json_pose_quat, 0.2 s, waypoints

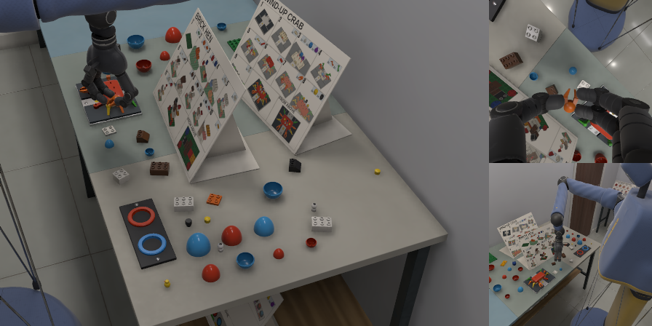R 487 -111 929, 0 0 -100, -23 97 0, 16, tips 0 -21 158, 15 18 160, -15 18 160. Base. Camera -355 -1361 1999, 55 51 -66, 68 -73 1
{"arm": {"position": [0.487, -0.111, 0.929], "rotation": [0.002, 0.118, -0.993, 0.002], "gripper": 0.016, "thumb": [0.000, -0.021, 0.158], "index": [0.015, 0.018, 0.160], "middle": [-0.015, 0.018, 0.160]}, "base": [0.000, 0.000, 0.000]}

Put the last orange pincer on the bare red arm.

{"arm": {"position": [0.503, -0.008, 0.891], "rotation": [0.001, 0.040, -0.999, 0.000], "gripper": 0.002, "thumb": [0.000, -0.019, 0.157], "index": [0.015, 0.016, 0.159], "middle": [-0.015, 0.015, 0.159]}, "base": [0.000, 0.000, 0.001]}
